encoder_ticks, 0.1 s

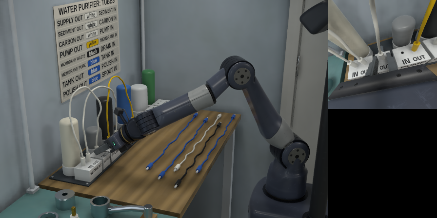R joints -32 40 72 -59 31 74, 678 274 871, 82 0 -57, 0 -100 1, 26. Torso joints 300. Base. Camera -53 1498 1526, 35 -87 -34, -93 -37 0
1680,2506,2865,1377,2401,2895,26,300,0,0,2048

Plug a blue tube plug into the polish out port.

1667,2450,2934,1352,2405,2931,26,300,0,0,2048
